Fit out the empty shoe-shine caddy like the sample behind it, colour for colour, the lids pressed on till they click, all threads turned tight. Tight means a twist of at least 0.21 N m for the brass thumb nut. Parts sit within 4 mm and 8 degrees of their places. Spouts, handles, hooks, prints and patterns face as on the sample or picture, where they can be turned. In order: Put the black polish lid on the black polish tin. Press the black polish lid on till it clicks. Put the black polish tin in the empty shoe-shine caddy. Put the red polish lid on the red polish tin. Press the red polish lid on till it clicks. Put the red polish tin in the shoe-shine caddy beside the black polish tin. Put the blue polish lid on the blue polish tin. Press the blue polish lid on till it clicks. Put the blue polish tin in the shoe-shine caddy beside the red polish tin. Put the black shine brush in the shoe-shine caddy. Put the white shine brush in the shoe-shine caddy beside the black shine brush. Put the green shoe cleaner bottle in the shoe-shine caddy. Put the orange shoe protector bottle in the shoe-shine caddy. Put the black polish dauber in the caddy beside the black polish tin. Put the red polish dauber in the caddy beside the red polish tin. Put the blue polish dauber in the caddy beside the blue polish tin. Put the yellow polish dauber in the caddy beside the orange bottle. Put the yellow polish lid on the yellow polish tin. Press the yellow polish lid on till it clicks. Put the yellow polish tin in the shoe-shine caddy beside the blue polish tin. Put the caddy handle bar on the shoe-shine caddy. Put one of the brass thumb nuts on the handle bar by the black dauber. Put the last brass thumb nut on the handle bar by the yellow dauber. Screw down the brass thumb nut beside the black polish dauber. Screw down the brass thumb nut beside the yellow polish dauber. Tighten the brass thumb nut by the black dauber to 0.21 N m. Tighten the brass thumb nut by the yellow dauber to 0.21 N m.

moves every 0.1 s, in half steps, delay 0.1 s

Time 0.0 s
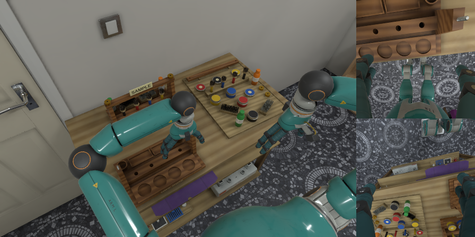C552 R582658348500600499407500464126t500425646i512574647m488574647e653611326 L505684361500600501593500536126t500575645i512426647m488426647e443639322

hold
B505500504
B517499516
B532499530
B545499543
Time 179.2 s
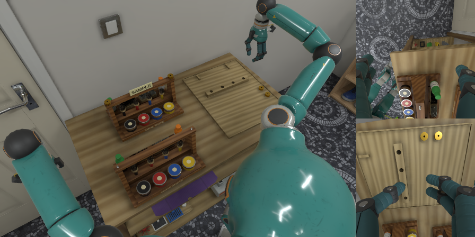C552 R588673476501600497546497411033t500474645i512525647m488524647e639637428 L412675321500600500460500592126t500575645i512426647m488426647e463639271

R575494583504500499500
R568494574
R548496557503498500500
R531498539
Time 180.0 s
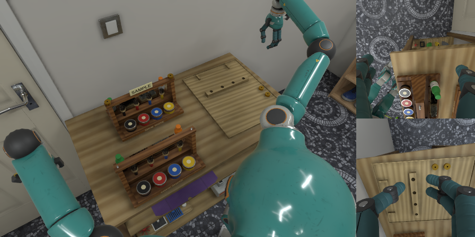C552 R609672499500600500546500411033t500474645i512525647m488524647e634635432 L412675321500600500460500592126t500575645i512426647m488426647e463639271

hold
B500504499
B498510496
B497517493
B495523491
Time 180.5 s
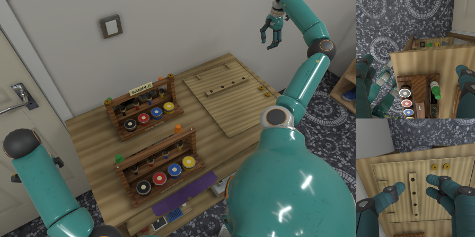C552 R610672497500600500546500411033t500474645i512525647m488524647e634635430 L411675320500600499460500592126t500575645i512426647m488426647e462639270

B494528490
B494532488
B494534487
B494534487
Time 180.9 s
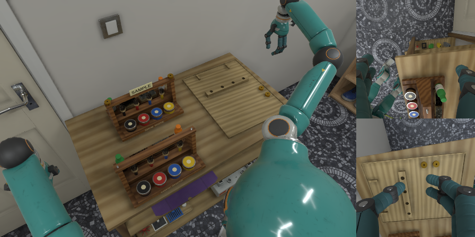C552 R613672485500600500543500410033t500474645i512525647m488524647e635635417 L409675314499600500463500593126t500575645i512426647m488426647e458639263

B494534488
B494531489
B494527490
B496521491
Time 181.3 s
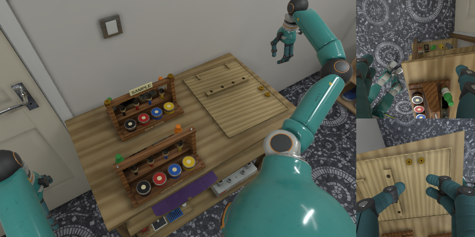C552 R615671469500600500540500408033t500474645i512525647m488524647e635635401 L405675306500600500466500594126t500575645i512426647m488426647e453639253

B497515494
B498508497
hold
hold
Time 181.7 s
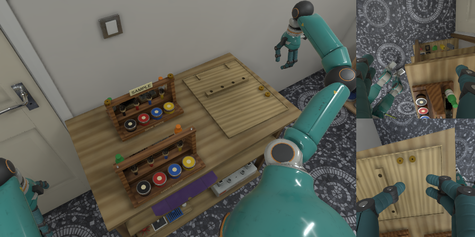C552 R617671461500600500538500407033t500474645i512525647m488524647e635635393 L404675302500600500468500595126t500575645i512426647m488426647e450639248

hold
hold
hold
hold
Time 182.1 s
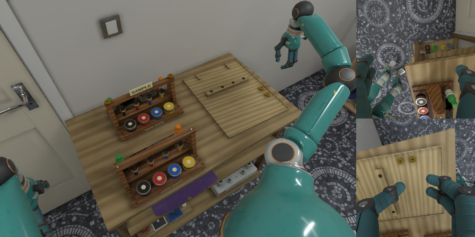C552 R617672462500600500538500407033t500474645i512525647m488524647e635635393 L404675303499600500468500595126t500575645i512426647m488426647e450639249

hold
R501502502500504500500t500499500i500501500m500501500
R501508502500508500500
R502544506500518500500
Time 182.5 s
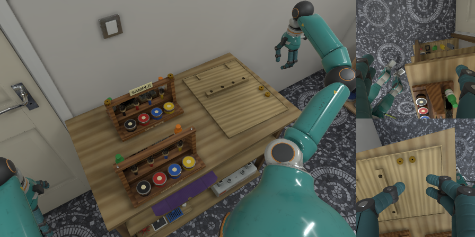C552 R617672462500600500536500407034t500474645i512525647m488525647e635635393 L404675302500600500468500595126t500575645i512426647m488426647e450639249

R504584507500528500500
R505610509500536500500
R505616509502540499500e512518498
R505610509502538499500e507520502
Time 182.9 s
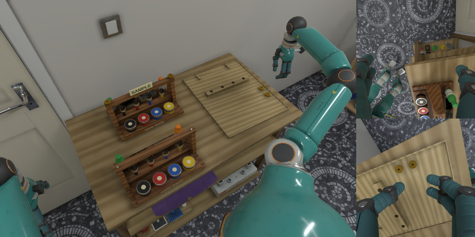C552 R618691463500600499515499401034t500474645i512525647m488525647e637637392 L404675302500600500468500595126t500575645i512426647m488426647e450639248

R504598507501532502500e502516506
R504574505501520502500e500510506
R503550503502510499500e497506505
R501526502
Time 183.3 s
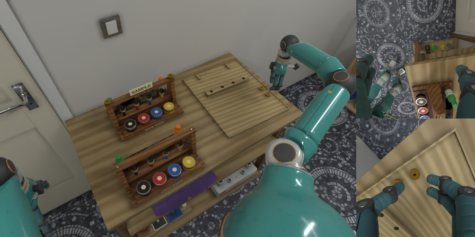C552 R619708464500600500495500400035t500473645i512525647m488525647e638640393 L404675302499600500468500595126t500575645i512426647m488426647e450639248

R500508500500502500500
hold
hold
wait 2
R497516503
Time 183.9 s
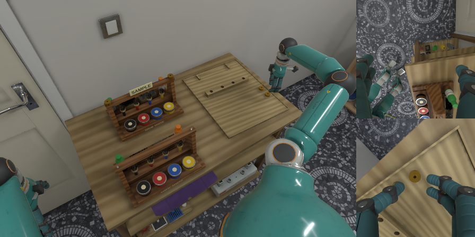C552 R619712464500600500493500400035t500474645i512525647m488525647e637641393 L404675302499600500468500595126t500575645i512426647m488426647e450639249

R495534504
R495546504
R497548503
R497542500
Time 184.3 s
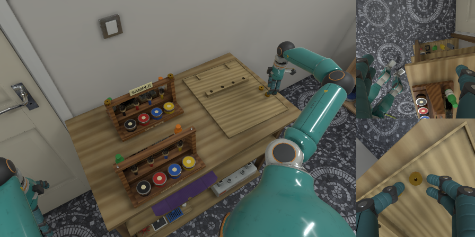C552 R618718465500600500493500400035t500473645i512525647m488525647e636642395 L404675302500600500468500595126t500575645i512426647m488426647e450639249

R500530500
R500516500
hold
hold
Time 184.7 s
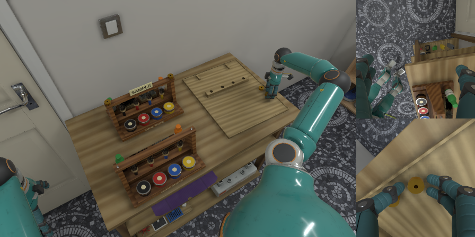C552 R618725465500600500493500400035t500474645i512525647m488525647e635643396 L404675302500600500468500595126t500575645i512426647m488426647e450639249

hold
R500502503497500500500t500505500i500495500m500495500
R500504503494500500500
Rt500505500i500495500m500495500
Rt500505500i500495500m500495500
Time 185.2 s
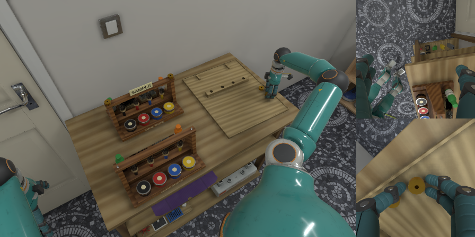C552 R618725465500600498493498400028t500477645i512522647m488522647e634643398 L404675302499600500468500595126t500575645i512426647m488426647e450639249

Rt500505500i500495500m500495500
Rt500505500i500495500m500495500
Rt500501500i500499500m500499500
Rt500506497i500495498m500495498
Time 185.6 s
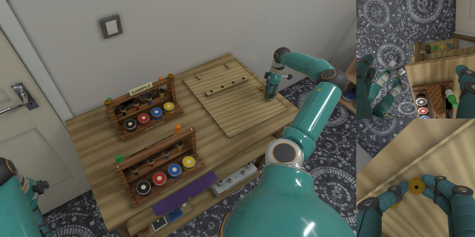C552 R618725465500600497493497400020t500481646i512518647m488518647e633643398 L404675302499600500468500595126t500575645i512426647m488426647e450639249

R500498500t500512495i500491496m500491496
R499494498t500517493i500487495m500487495
R492480496500496500500e507502496
R477466491498490501500
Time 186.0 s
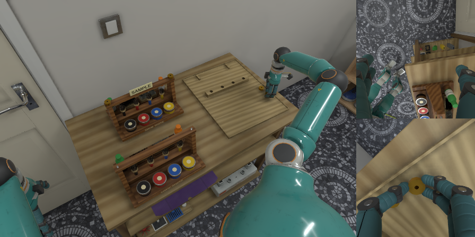C552 R617725465500600497493497400017t500482645i512517646m488516646e634643398 L404675302500600500468500595126t500575645i512426647m488426647e450639249

R449460477498480501500
R422460466500468500500
R401464458500454500500
R393470451500444500500e495500504
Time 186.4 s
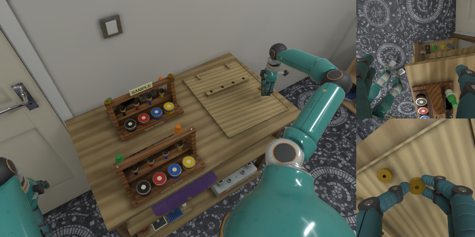C552 R610718462500600497504497400017t500483645i512517646m488516646e635641396 L404675302499600500468500595126t500575645i512426647m488426647e450639249

R390474447499436498500e491506511
R390474447498432501500
R391476445498426501500
R393478444497422500500
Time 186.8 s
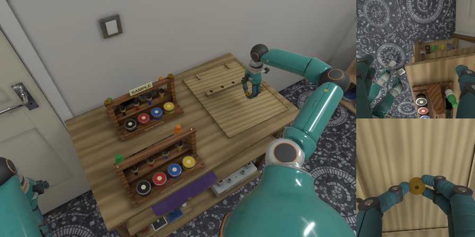C552 R587711452502600498546497411017t500483645i512517646m488516646e633641397 L404675302499600500468500595126t500575645i512426647m488426647e450639248

R394476443497420500500
R400476443498420501500
R404478442500420500500
R407480442500420500500
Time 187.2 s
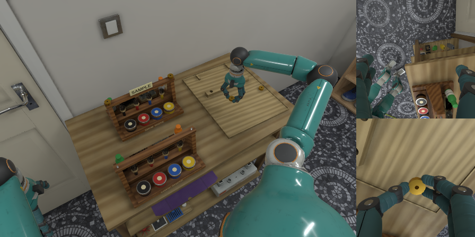C552 R561705438503600499591497458017t500483645i512517646m488516646e625642403 L404675302500600500468500595126t500575645i512426647m488426647e450639249

R408480444498420501500
R412478446498418501500
R414478444500418500500
R415480443500420500500
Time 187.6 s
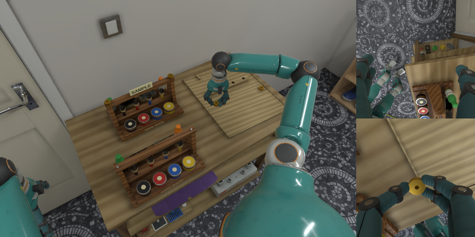C552 R542701426503600501598497518017t500483645i512517646m488516646e613643410 L404675302499600500468500595126t500575645i512426647m488426647e450639249

R418480441499420498500e425500519
R420480442497418500500e424498515
R420478442498418501500e420498510
R420480439498418501500e419496506
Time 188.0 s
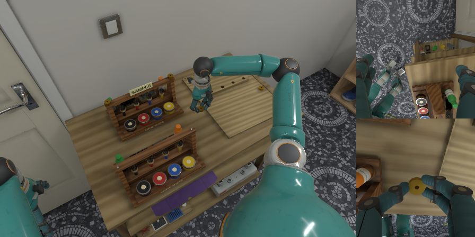C552 R524696414502600502571497571017t500483645i512517646m488516646e597643415 L404675302499600500468500595126t500575645i512426647m488426647e450639249

R420480437500420500500e415496501
R420480434500420500500e410496495
R419480432500418500500e407496489
R419478432500418500500e408496484
